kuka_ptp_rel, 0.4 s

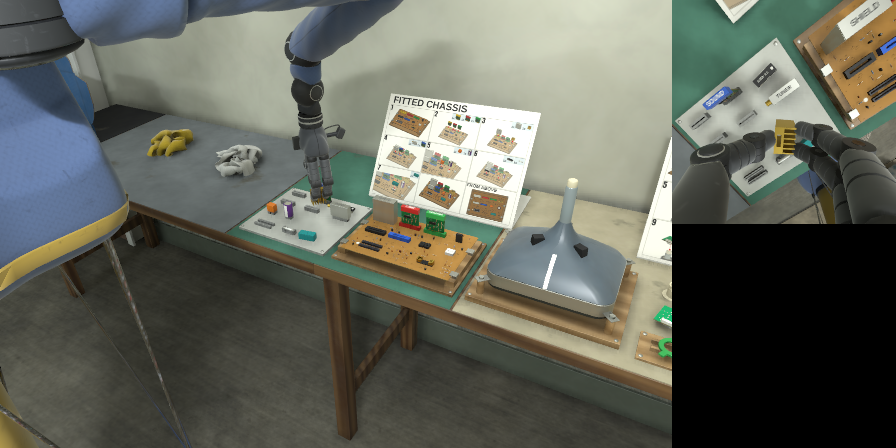R joints 89 11 -118 91 -62 -2 -70, 730 50 877, 1 0 -100, -50 -87 0, 21, tips 0 -21 176, 15 22 178, -15 22 178. Torso joints 864. Base. Camera -98 -829 1520, 60 60 -53, 67 -74 -6

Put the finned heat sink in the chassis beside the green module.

PTP_REL {A1 -0.65, A2 6.07, A3 4.66, A4 1.53, A5 -4.28, A6 -1.54, A7 30.41}
GRIP(6.0)
SET_torso({t1 1.6})
